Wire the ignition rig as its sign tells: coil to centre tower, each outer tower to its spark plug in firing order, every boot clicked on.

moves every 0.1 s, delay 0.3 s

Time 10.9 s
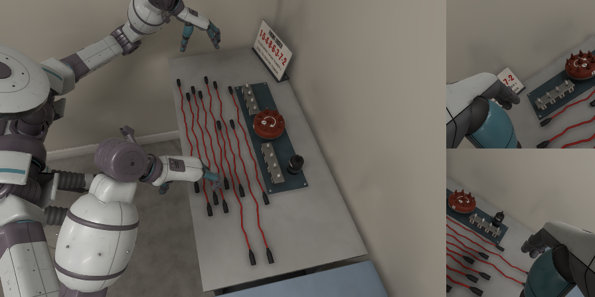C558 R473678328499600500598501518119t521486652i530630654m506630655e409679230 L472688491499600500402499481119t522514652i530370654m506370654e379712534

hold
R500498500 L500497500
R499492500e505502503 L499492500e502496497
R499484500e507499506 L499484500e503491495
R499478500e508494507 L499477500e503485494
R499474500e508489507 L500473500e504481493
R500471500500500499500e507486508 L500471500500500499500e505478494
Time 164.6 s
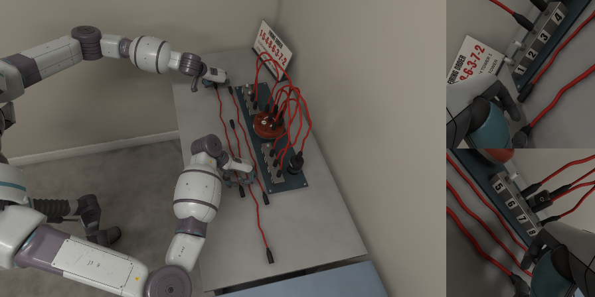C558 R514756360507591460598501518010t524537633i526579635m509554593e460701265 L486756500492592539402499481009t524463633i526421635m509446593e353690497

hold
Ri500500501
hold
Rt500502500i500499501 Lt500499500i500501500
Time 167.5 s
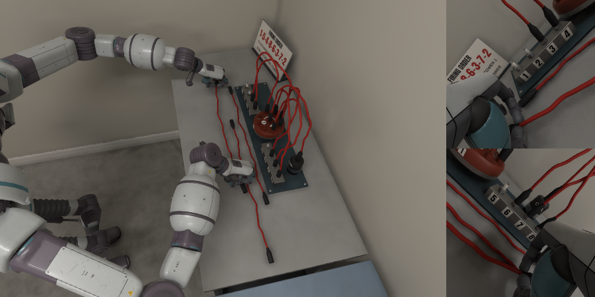C558 R515751362509598481597495522000t524547632i528572635m509556579e457700256 L487752500509597521402512484000t523454632i528430635m509445579e345691500

R504478510522497498500t502513494i503486493 L504480508480500483500e481503505
R504479513522499499500 L504481507480498483500t504486494i503514493
R504481517522501499500 L505482505480496485500
R504483518522504500500 L506485504479493486500
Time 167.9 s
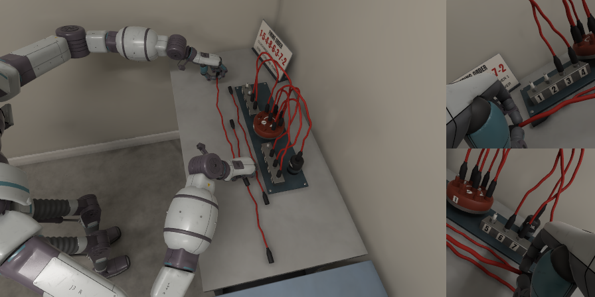C558 R516741366512599511595485526000t524547632i527572635m509556578e452697244 L489742502532595494406530482000t522454632i527430635m509445579e335691503

R504485520521506501500e495511500 L507486502479491487500
R504486522521507502500t502511494i501487493 L507489499479489489500
R503488523520507503500t502510495i500489494 L507489497480488491500
R502489524520508504500t502508496i500490495 L508490496480487492500
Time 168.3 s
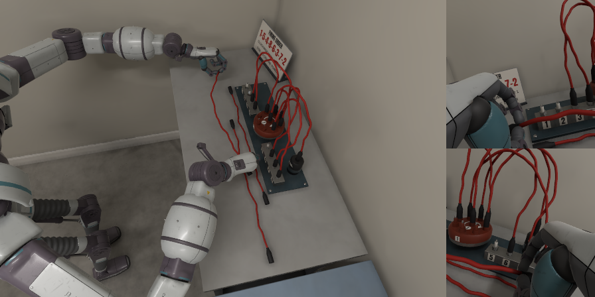C558 R518732375514589543596478515000t524547633i529571636m509556578e448700239 L493734503554579470418542462000t523454633i531431636m509445579e328696503

R502490525519509505500t503510496i502489495 L508491495480486493500
R502492526519509506500t503509496i502491495 L508493493480485494500
R502493527519509506500t502510495i502489494e496528525 L507494492481484495500
R501495528519509506500t502509496i501491495e495529527 L507495491481484496500
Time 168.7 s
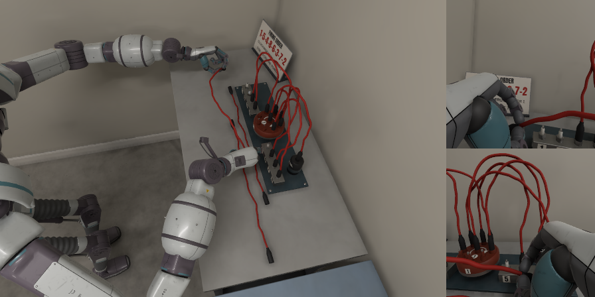C558 R519726386515575564598482498000t523546633i527571636m509556578e447709245 L497728501569561461431536437000t523454633i531431636m509445579e328710497

R500495529519509506500t503510495i502489494e493532530 L509496488480484496500
R500497529519509506500t503512495i503488494e489535533 L513497485480484496500
R499497530520508504500t503513494i503487493e486537534 L521499480481484496500
R499498530520508503500t503514493i502486492 L530499475481485495500e544536435
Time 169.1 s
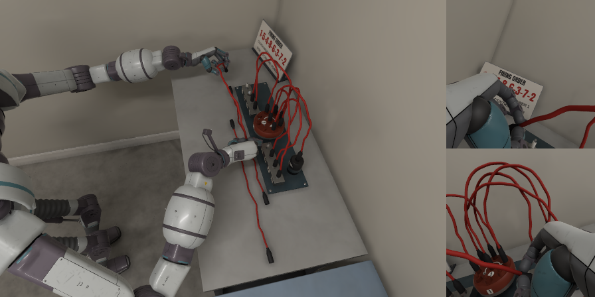C558 R520723397517560578598493484000t523546633i527571636m509556578e445718253 L499726498579547461447522418000t523454633i531431636m509445579e330727485

R497501528520508503500 L538503469480485495500e548524440
R497500525519507503500 L542502468482485495500e547510451
R497501516512505502500 L541504474489490497500e542500466
R499500506505502500500t503512494i502488493 L537506483496495499500e535493479
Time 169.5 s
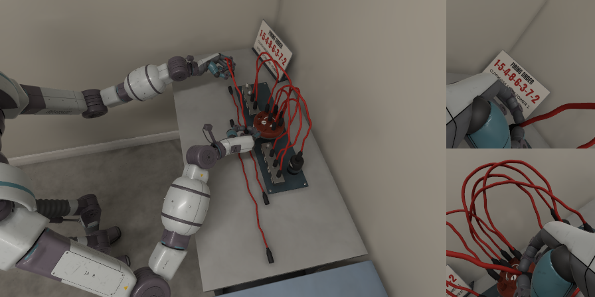C558 R520721411524534591596508471000t523546633i527571636m509556578e438736270 L512725488590529469469496405000t523454633i531431636m509445579e348747457

Rt503510495i502489494 L529506491e525489494
Rt502506497i501493496 L521506494e515488503
Ri501493497 L511503497e507492505
Le502497502
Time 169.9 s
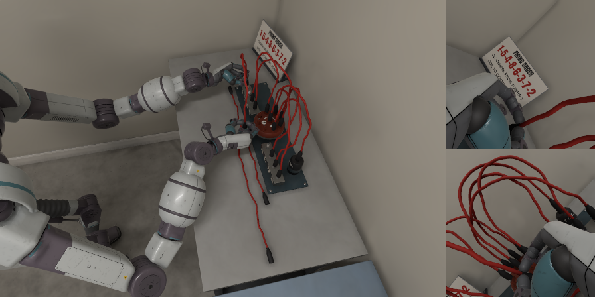C558 R519721415527525593594513469000t523546633i527571636m509556578e433742276 L527727481594524475477487404000t523454633i531431636m509445579e362745448

hold
hold
R500500500
hold
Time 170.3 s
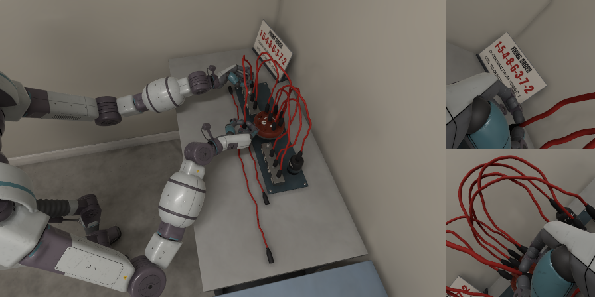C558 R519721415527525593594512469000t523545633i527571636m509556578e433742276 L529728480594524475478487403000t523454633i531431636m509445579e364743449

L500501500498500502500
L500501500495500505500
L499502500492500507500
L499504499491500508500
L499506500493500507500
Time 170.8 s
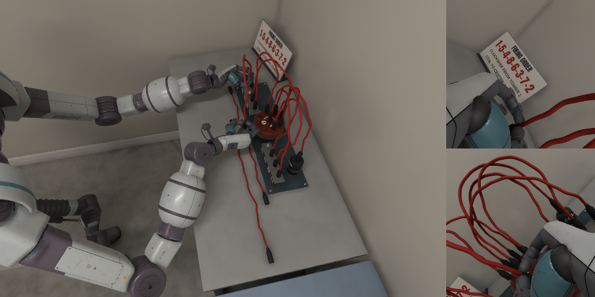C558 R519721415527525593594512469000t523545633i527571636m509556578e433742276 L530728480593525475478485404000t523454633i531431636m509445579e364743449

L500506500496500504500
L500508501498500502500
L500509500
L500508500
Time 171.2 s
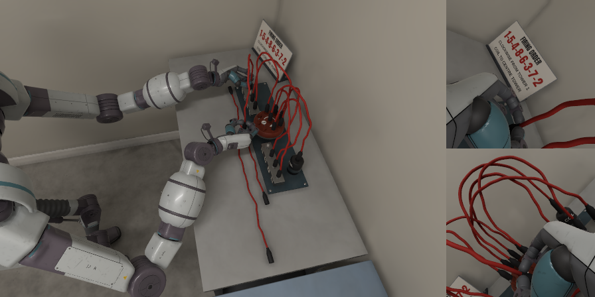C558 R519721415528525593594512469000t523545633i527571636m509556578e433742276 L529730480591531472480472406000t523454633i531431636m509445579e366740451

hold
hold
hold
L500505500t504484491i500516490
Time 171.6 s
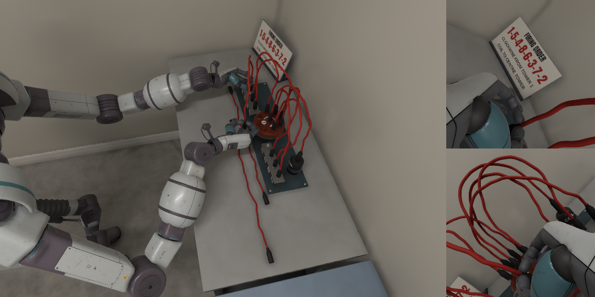C558 R519721415527525593594512469000t523545633i527571636m509556578e433742276 L529734480591531471480471406000t523454633i531431636m509445579e366741450

L500511500t504477487i501522485e497501502
L500516500t505476486i503523484e496502501
L499519501e496504499
L499521501e496505496
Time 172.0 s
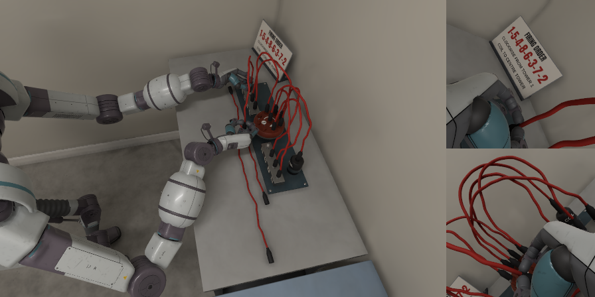C558 R519721415528525593594512469000t523545633i527571636m509556578e433742276 L529735480591531471480471406000t521454633i528430636m509445579e366741450

L499524501e496506496
L499524501e496505497
L499521501e497504498
Le497504497
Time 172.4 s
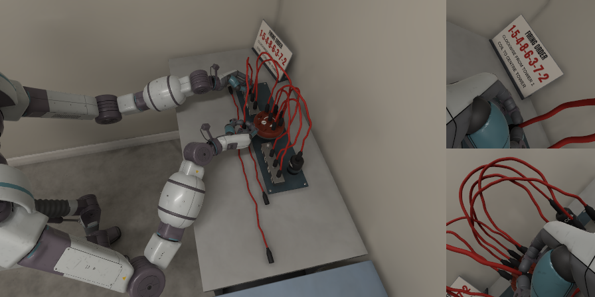C558 R519720415528525593594512469000t523545633i527571636m509556578e433742276 L529737480591530471480472406000t521454632i528431636m509445579e365741450

hold
hold
hold
L499515501t506478488i504521486m500500501
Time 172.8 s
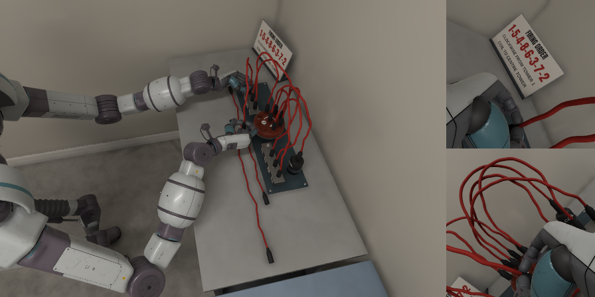C558 R518721415528525593594512469000t523545633i527571636m509556578e433742276 L529737480591530471479472406000t521454632i528431636m509445579e365741450

L499510501t505488494i502511492m500501505
L499505501t503502499i499497498m500500507
L499500501t502508501i498491500m500502510
R501500501 L497499501t503508501i498490500m500501509
L495497502t502507502i498492501m500500507
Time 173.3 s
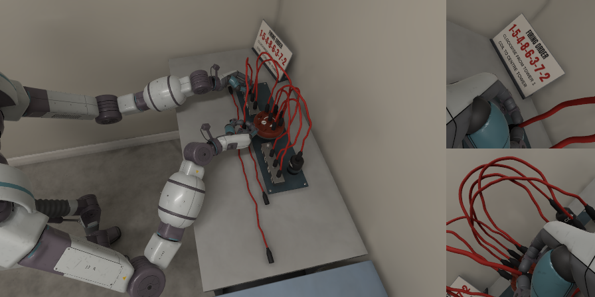C558 R519721415528525593594512469000t523545633i527571636m509556578e433742276 L529737480591531471480472406000t522454632i528431635m509445582e365741450

L489495504t501502501i500498500m500499503
R501500499500501500500 L482494506i500501500
R506498497500505500500 L474493506
R513495496500509501500 L469491504500502500500e472507515
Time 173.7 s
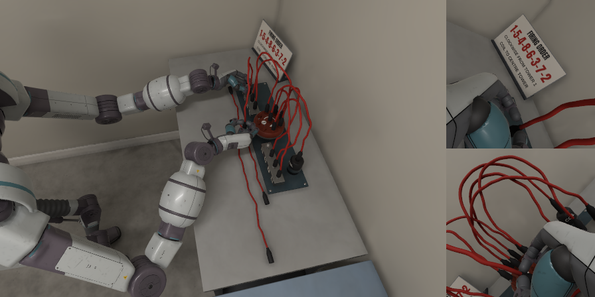C558 R519721416527525593594512469000t523545633i527571636m509556578e433742276 L528736480591531471480471406009t525463633i526420635m509446593e365742450

R520495498501515501500t502507497i502492496 L464491497502507498500e461506522
R524496502501519501500t502509496i502491495 L461493490504513495500e452504529
R526500509500522502500t502510496i502490495 L464496482505518493500e450499533
R527500514500522501500t503511495i502489494 L469498478505520493500e455491536
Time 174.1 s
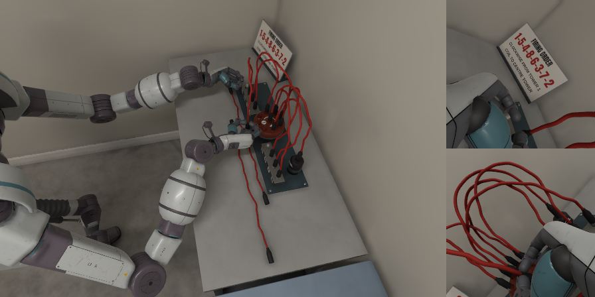C558 R525719414538525589590513458000t523545633i527571636m509556578e432744283 L515732481590531469477473407009t525462634i526421635m509446593e352745456

R525501518500517501500t503513494i502487493 L477499478505518493500e464486533
R523503518500511501500t503514493i502486492 L482501480504515495500t499499500e473486527
R519503515 L488500482502511496500e482488519
R514503512 L492501486501508497500e488492513
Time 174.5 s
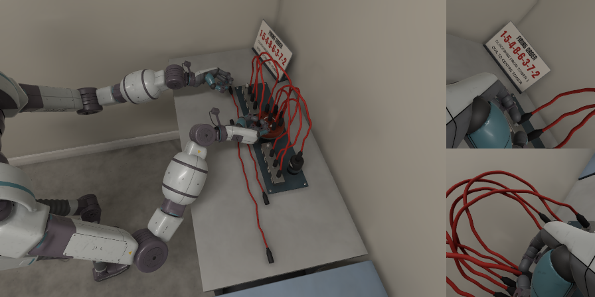C558 R536719418560525576575515436000t523546633i528571636m509556578e432747304 L502731472583526450453483413008t525462634i526421635m509446593e334743469

L496501492e494495507
R502501503t502510496i502490495
Rt502506498i501493497
L500500500
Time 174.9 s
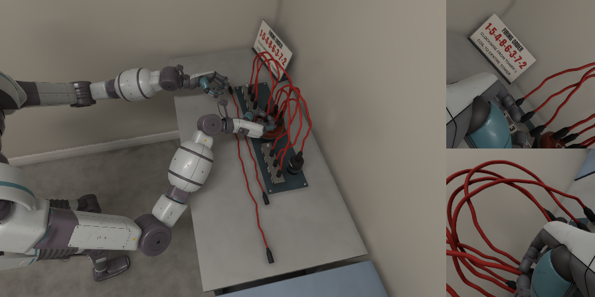C558 R542720423563526573572515432000t523546633i527571636m509556578e433744312 L498731466578524442443487419008t524462634i526421635m509446593e329740474

hold
R500501500t502507497
R500502500501500499500
R500504500
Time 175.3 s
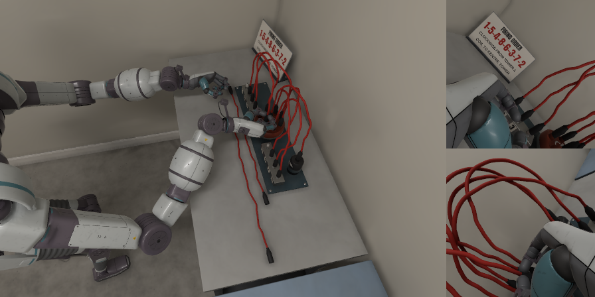C558 R543720423563526573572515432000t523545633i527571636m509556578e433744313 L498731466578524442443487419008t524462634i526421635m509446593e329740474

R500506500
R500508500
R499509500
R499507500
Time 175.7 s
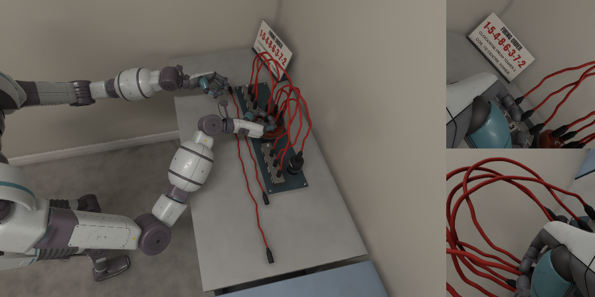C558 R543721423564524573572515432000t523545633i527571636m509556578e433745312 L498731466577524441443487419008t524462634i526421635m509446593e329740474

hold
hold
hold
R500506499t502510495i502490494m500500501
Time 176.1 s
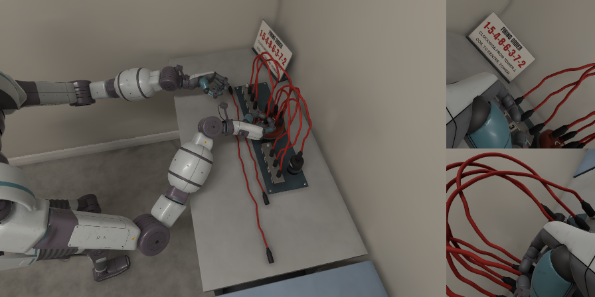C558 R542724423564524573572515432000t523545633i527571636m509556578e431746312 L498731466577524441443487419008t524462634i526421635m509446593e329740474

R499512499t502512494i502488493e498502496
R498516498
R499516498t503513494i503487493
R499520498t503516492i503485491
R500522499t503518491i503483490
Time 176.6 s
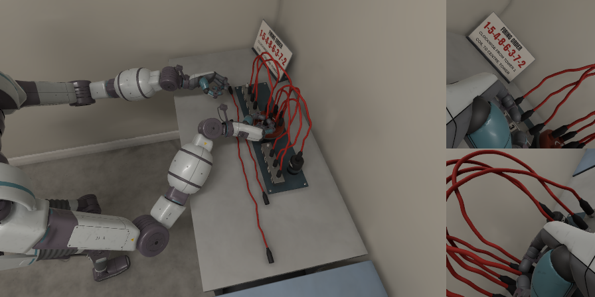C558 R542727423564524573572515432000t523546633i527571636m509556579e431746311 L498730466578524441443487419008t524462634i526421635m509446593e329740474

R500521500t503520489i504480488
Rt503523488i504478486
Rt502525486i503476484
hold
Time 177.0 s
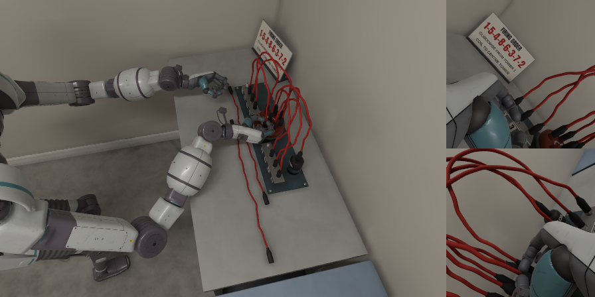C558 R542729422564523574572515433000t526546633i529571636m509556579e430747311 L497730466578524441443487419008t524462634i526421635m509446593e329740474

hold
hold
hold
hold
